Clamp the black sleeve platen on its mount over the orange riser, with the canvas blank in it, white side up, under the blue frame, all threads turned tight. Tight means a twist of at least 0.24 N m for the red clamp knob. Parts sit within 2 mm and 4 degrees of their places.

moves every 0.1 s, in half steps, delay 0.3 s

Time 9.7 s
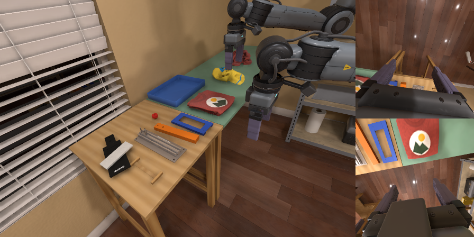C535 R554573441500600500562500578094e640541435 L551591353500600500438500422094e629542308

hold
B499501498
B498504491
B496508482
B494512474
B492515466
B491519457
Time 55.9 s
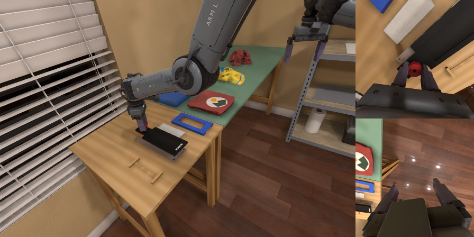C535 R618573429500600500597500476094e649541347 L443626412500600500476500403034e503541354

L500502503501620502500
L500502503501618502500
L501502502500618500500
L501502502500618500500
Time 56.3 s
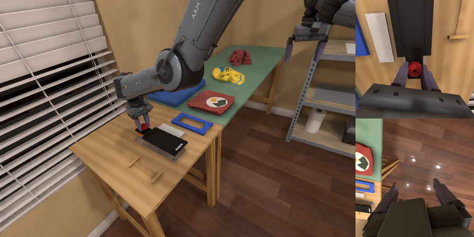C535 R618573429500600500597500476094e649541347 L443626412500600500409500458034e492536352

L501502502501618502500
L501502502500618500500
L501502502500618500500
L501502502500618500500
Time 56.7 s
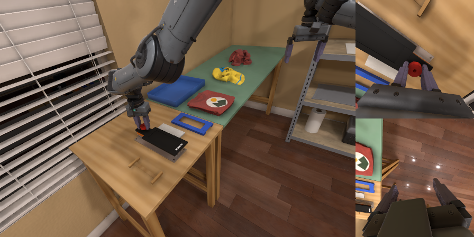C535 R618573429500600500597500476094e649541347 L443626412500600500411500545034e482528353

L501502502500618500500e479478506
L501502502500618500500
L501502502500614500500
L501502502500592500500
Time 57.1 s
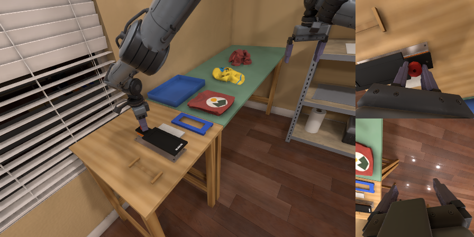C535 R618573429500600500597500476094e649541348 L443626412500600499480501598034e476522355

L503502500500566500500
L503502500500536500500
hold
hold
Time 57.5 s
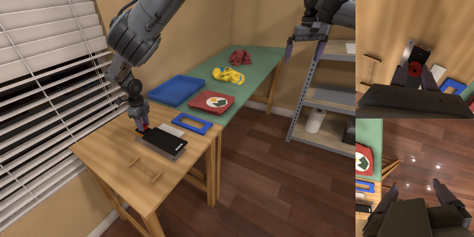C535 R618573429500600500597500476094e649541348 L443626412500600499553501585034e472518356

L501502502500500500512
hold
hold
hold
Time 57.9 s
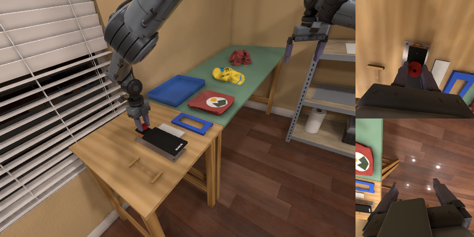C535 R618573429500600500597500476094e649541348 L443626412500600499562501579034e472517357

L500500500500494500500
L499500498500474500500
L499500498500448500500
L500500500500418500500
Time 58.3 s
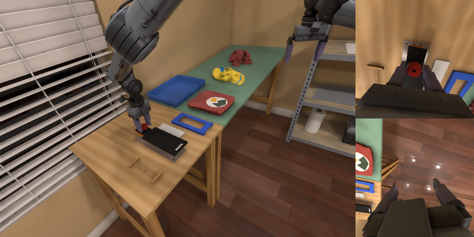C535 R618573429500600500597500476094e649541348 L443626413500600500561500580046e472517357

L501500502500394500500e523528490
L501500502500384500500
R500500500 L502502499500384500500
L498500501500384500500
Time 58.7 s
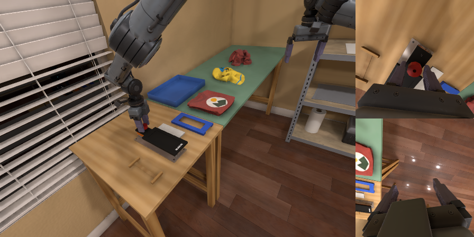C535 R618573429500600500597500476094e649541348 L443626413500600500495500600046e475521355

L500500500500384500500e531530491
L500500500500384500500
L502502499500384500500
L498500501500384500500
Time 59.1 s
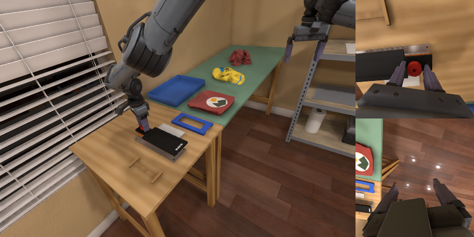C535 R618573429500600500597500476094e649541348 L443626413500600500426500567046e481527353

L500500500500384500500
L500500500498384501500e550534500
L500502500498384501500
L500502500500384500500
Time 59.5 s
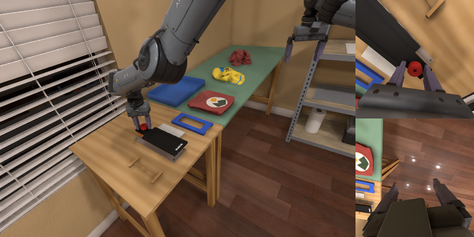C535 R618573429500600500597500476094e649541348 L443626412501600500401501484046e489534352

L498500501501384502500
L500500500500384500500
L500500500500386500500
L498498501498386501500
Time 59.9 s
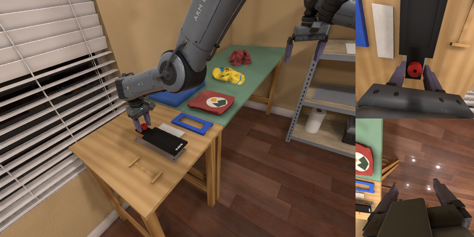C535 R618573429500600500597500476094e649541348 L443626412500600500451500413046e500540354

L500500500498384501500
L501500502501384502500
L500500500500386503500
L497500500498384501500
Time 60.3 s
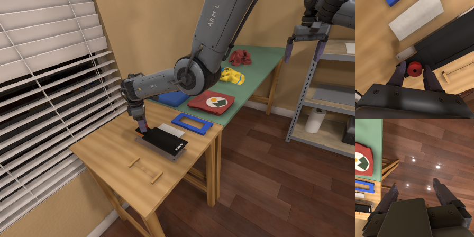C535 R618573429500600500597500476094e649541348 L443626412501600500538500407046e509543357

L498500501500384500500
L500500500500384500500e509494528
L502500499498386501500
L499500498498386501500
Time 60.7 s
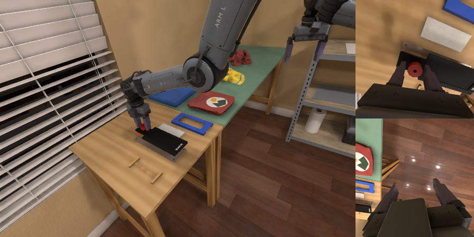C535 R618573429500600500597500476094e649541348 L443626413500600501596500472046e514543363

L498500501500388500500
L498500501500408500500
L500500500498434501478
L500500497498466501500
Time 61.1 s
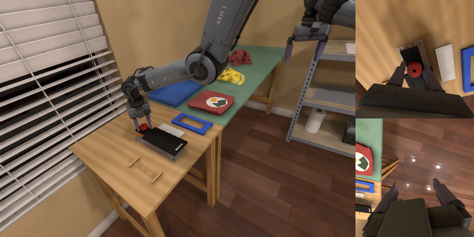C535 R618573429500600500597500476094e649541348 L443626412500600500583500556046e515540372

hold
hold
hold
L498500501500500500500
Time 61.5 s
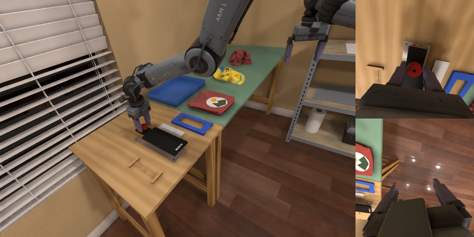C535 R618573429500600500597500476094e649541348 L444626412500600500561500579045e515538376

hold
hold
L498500501500504500500
L498500501500526500500e500508483
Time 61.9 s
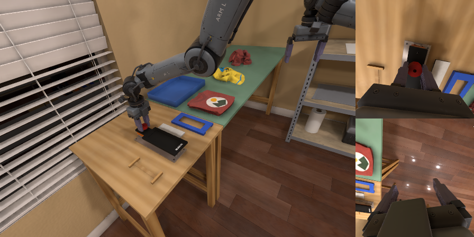C535 R618573429500600500597500476094e649541348 L444626412500600500561500579034e515538376

L498500501500554500500
L498500501500584500500
L498500501500606500500
L500500503500616500500
L500500503500618500500
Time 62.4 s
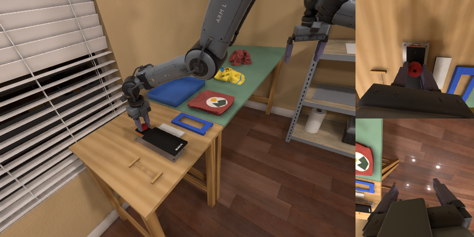C535 R618573429500600500597500476094e649541348 L443626412500600500586500550034e515541371

L500500503500618500500
L500500503498620501500
L500500503498620501500e477502467
L500500503500618500500
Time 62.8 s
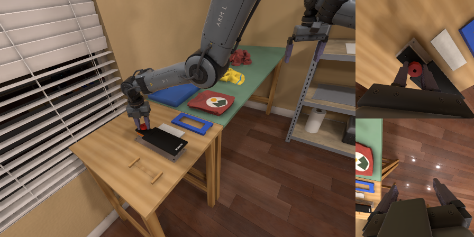C535 R618573429500600500597500476094e649541348 L443626412500600501594500465034e514543363

L500500503500618500500
L501500502498618501500
L501500502498620501500
L501500502500618500500e455484484
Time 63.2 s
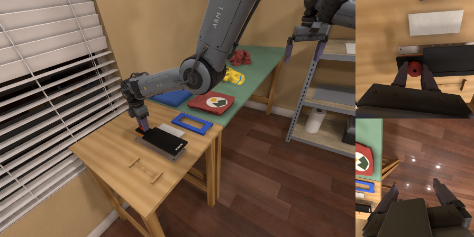C535 R618573429500600500597500476094e649541348 L443626412500600500542500409034e509543357

L501500502500616500500
L501500502500616500500
L501500502500618500500
L501500502501618502500
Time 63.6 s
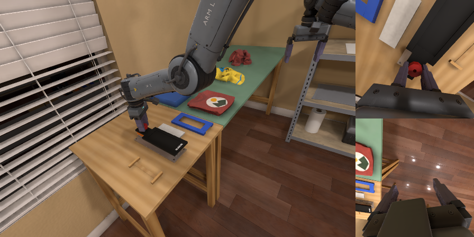C535 R618573429500600500597500476094e649541348 L443626412500600500454500411034e500540353

L501500502501616502500
L501500502500616500500
L501500502500616500500
L501500502501616502500
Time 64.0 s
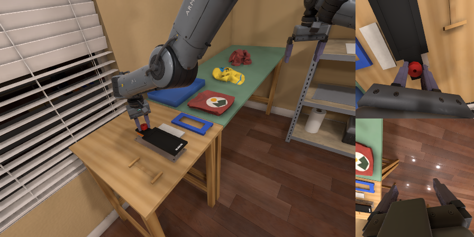C535 R618573429500600500597500476094e649541348 L443626412500600500402500481034e489534352

L501500502500616500500
L501500502500616500500
L501500502501616502500
L501500502501616502500
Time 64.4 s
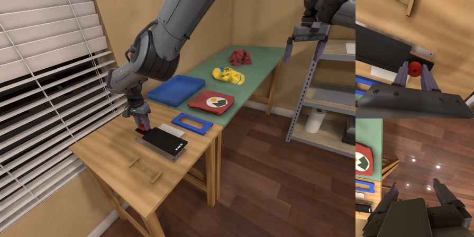C535 R618573429500600500597500476094e649541348 L443626412501600500424501565034e480526354

L501500502500616500500e482478506
L501500502500612500500
L501500502500592500500
L501500502500566500500
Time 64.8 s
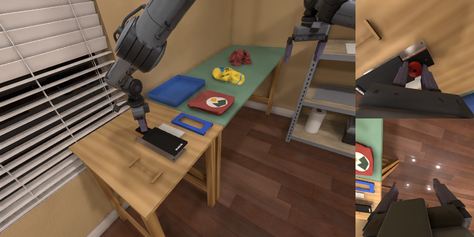C535 R618573429500600500597500476094e649541348 L443626412500600499503501600034e475521356

L501500502502536499500
hold
hold
L501500502500500500512
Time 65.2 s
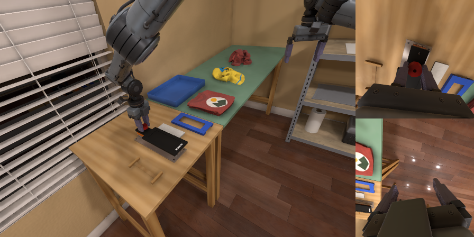C535 R618573429500600500597500476094e649541348 L443626412500600499560501580034e472517357

hold
hold
hold
L499500498500494500500
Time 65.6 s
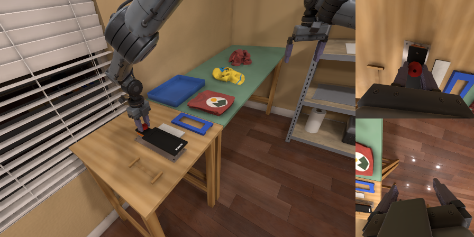C535 R618573429500600500597500476094e649541348 L443626412500600499562501578034e472517357

L499500498500474500500
L500500500500448500500
L500500500500418500500
L500502500500394500500e523526487
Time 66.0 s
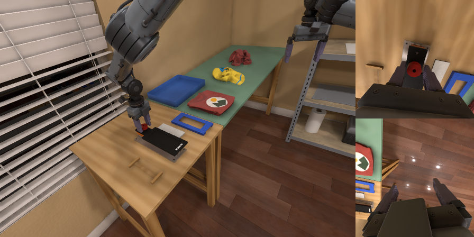C535 R618573429500600500597500476094e649541348 L443626412500600500550500587046e473518357

L500502500500386500500
L502502499500384500500
L498498501500384500500
L499500498500384500500e530530493
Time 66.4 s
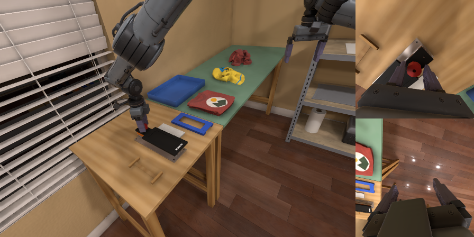C535 R618573429500600500597500476094e649541348 L444627412500600500473500596046e477523355

L500500500500384500500
L503502500500384500500
L500500503500384500500
L498500501500382500500
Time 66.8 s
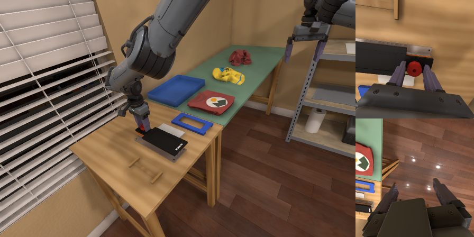C535 R618573429500600500597500476094e649541348 L443626412501600500413500549046e483529353

L500500500500384500500
L500500500500384500500e552534503
L500500500498384501500
L500500500498384501500
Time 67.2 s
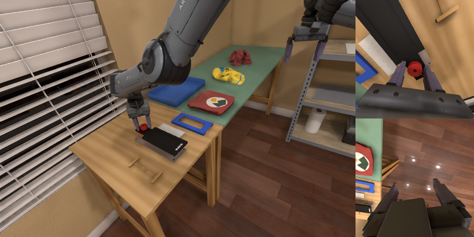C535 R618573429500600500597500476094e649541348 L443626412501600501407501462046e491535352

L498500501500384500500
L498500501500386500500
L501500502500386500500
L500500500500384503500
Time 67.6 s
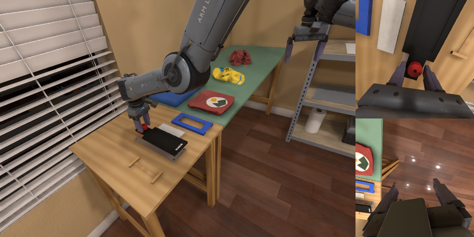C535 R618573429500600500597500476094e649541348 L443626412501600500472500404046e502541354

L500500500500384503500
L500500500500384500500
L498500501500384500500
L498500501498386501500
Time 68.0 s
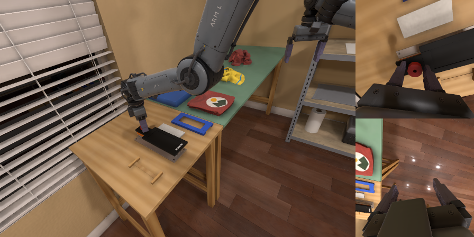C535 R618573429500600500597500476094e649541348 L443626412500600501557500418046e511543358

L500500500498386501500e508494527
L499500498498384501500
L499500498500384500500
L500498500500388500500
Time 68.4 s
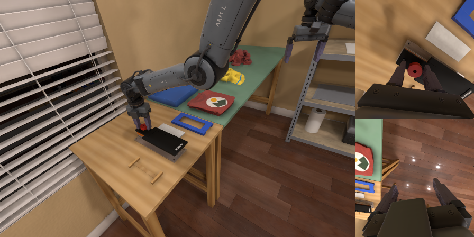C535 R618573429500600500597500476094e649541348 L443626412500600500600500504046e514542365

L500500500498408501500e498486534
L500500500498434501478
L499500498500466500500
L497498500500490500500
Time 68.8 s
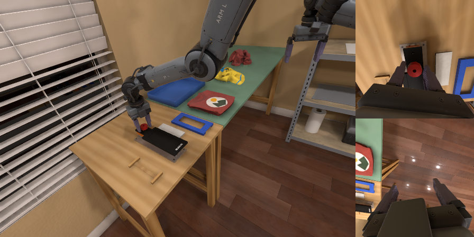C535 R618573429500600500597500476094e649541348 L444626412500600500573500568046e515539373

hold
L500500500
hold
L500500500500504500500
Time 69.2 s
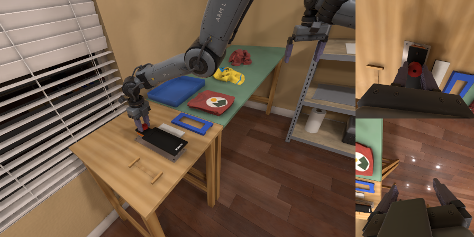C535 R618573429500600500597500476094e649541348 L443626412500600500561500579034e515539375

L500500500500526500500
L500500500500554500500
L500500500500582500500
L500500500498604501500
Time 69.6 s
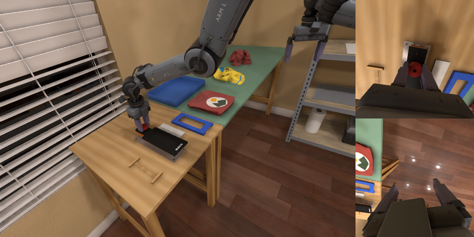C535 R618573429500600500597500476094e649541348 L443626412500600500568500574034e515539374

L498500501498616501500e495516454
L498500501498618501500
L498500501498618501500
L498500501498618501500
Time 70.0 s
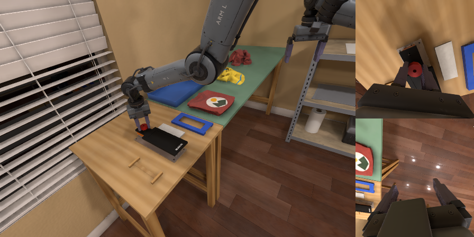C535 R618573429500600500597500476094e649541348 L443626412500600500600500509034e514542366

L498500501500618500500
L498500501501616502500
L498500501501616502500
L500500503501618502500e463490475
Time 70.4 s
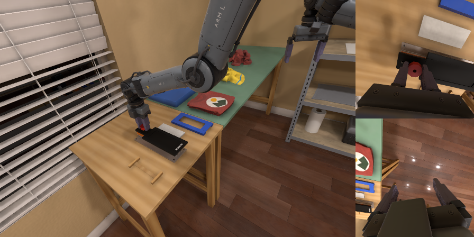C535 R618573429500600500597500476094e649541348 L443627412500600500560500420034e511543359

L500500503501618502500
L500500503501618502500
L500500503501618502500
L500500503501618502500
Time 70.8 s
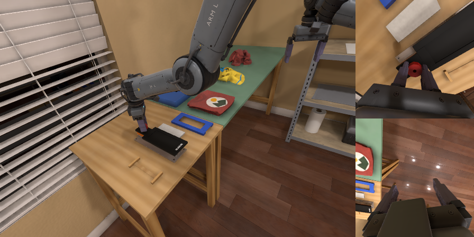C535 R618573429500600500597500476094e649541348 L443627412500600500476500403034e504541355

L500500503501616502500
L500500503501616502500
L500500503500616500500
L501500502500616500500
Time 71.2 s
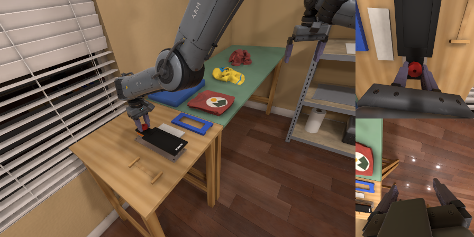C535 R618573429500600500597500476094e649541348 L443627412500600500414500449034e494537353

L501502502500616500500
L501502502500616500500
L501502502500616500500
L501502502500616500500
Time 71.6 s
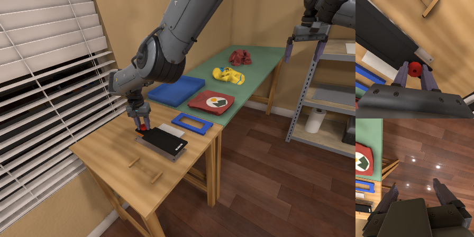C535 R618573429500600500597500476094e649541348 L443627412500600500406500535034e484529353

L501502502500616500500e476476508
L501502502500616500500
L501502502500616500500
L501502502500612500500
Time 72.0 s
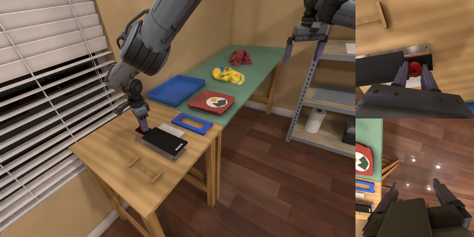C535 R618573429500600500597500476094e649541348 L443627412500600500469500595034e477523355

L503502500500594500500
L503502500500568500500e493492508
L503502500500536500500
hold
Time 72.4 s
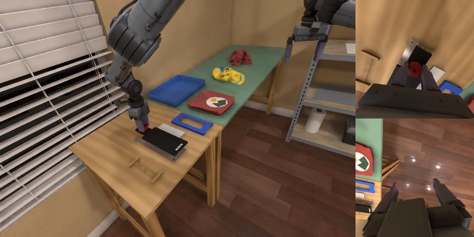C535 R618573429500600500597500476094e649541348 L443627412500600500548500588034e473518357

hold
L503502500500498500512
hold
hold
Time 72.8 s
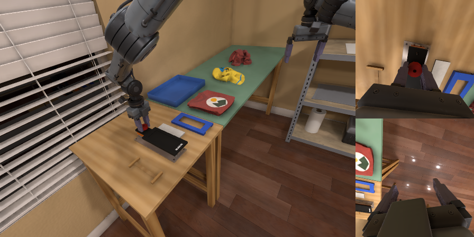C535 R618573429500600500597500476094e649541348 L443627412500600500562500579034e472517357

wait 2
L497498502
L498498501500496500500
L500500500500474500500
L500500500500448500500
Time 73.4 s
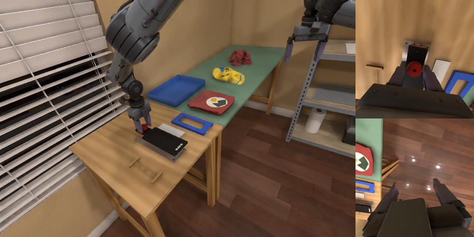C535 R618573429500600500597500476094e649541348 L444627412500600500562500579046e473517357

L500500500500418500500
L500500500500394500500
L500500500500384500500e524528492
L500500500500384500500
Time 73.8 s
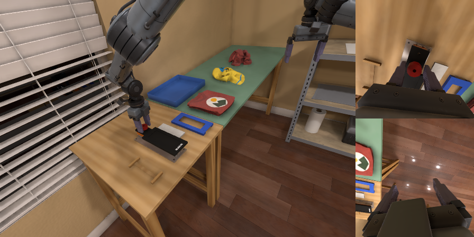C535 R618573429500600500597500476094e649541348 L443627413500600500527500596046e474519356

L500502500500384500500
L500500500500384500500
L500500500500384500500
L500500500500384500500e536532495
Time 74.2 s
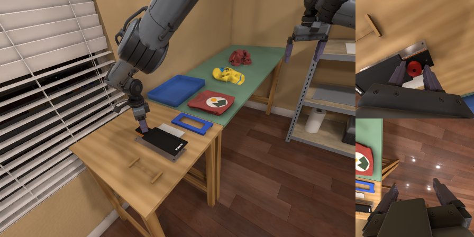C535 R618573429500600500597500476094e649540348 L443627412500600500452500588046e479525354

L498500501500384500500
L500502500500384500500
L500500500500384500500
L500500500500384500500
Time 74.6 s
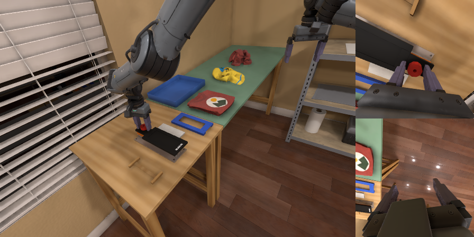C535 R618573429500600500597500476094e649540348 L443627412500600500402500518046e487532353

L500500500500384500500
L500500503500384500500
L500500500498384501500
L500500500498384501500
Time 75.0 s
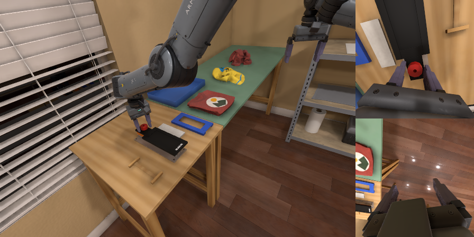C535 R618573429500600500597500476094e649540348 L443627412501600501433501426046e496538353

L500500500500386500500
L498500501501386502500
L498500501500384503500
L500500500498384501500
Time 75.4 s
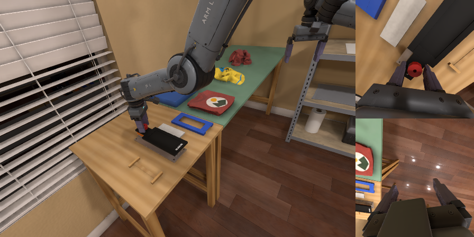C535 R618573429500600500597500476094e649540348 L444627412501600500516500401046e506542356

L498500501500384500500
L498500501500384500500
L499500498498386501500e511498527
L500500500498386501500
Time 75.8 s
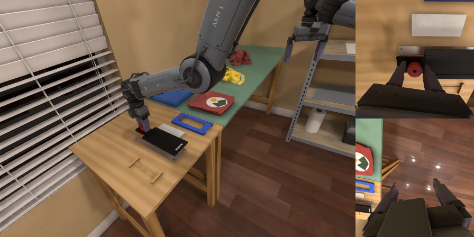C535 R618573429500600500597500476094e649540347 L443627412500600501587500451046e512543361

L500500500498384501500
L500498500500388500500
L499500498500410500500
L499500498498434501478e497488522
